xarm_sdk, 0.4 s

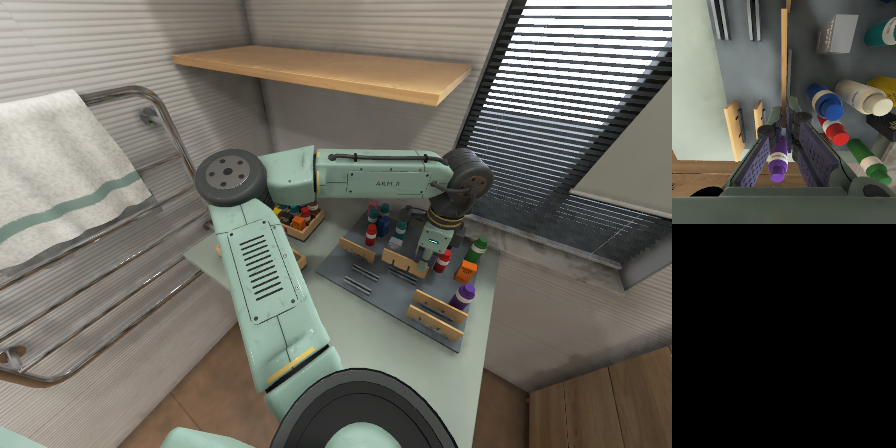R 607 -96 101, 0 0 -100, 96 -28 0, 4. Base. Camera 235 22 546, 70 19 -69, 26 -96 0
arm.set_servo_cartesian([606.6, -96.0, 101.0, 179.8, 0.0, 73.9])
arm.set_gripper_position(28)
base.move(0.0, 0.0, 0.0)

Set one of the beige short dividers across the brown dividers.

arm.set_servo_cartesian([608.6, -23.6, 122.6, 180.6, -0.2, 87.8])
arm.set_gripper_position(0)
base.move(-0.1, 0.2, 0.0)
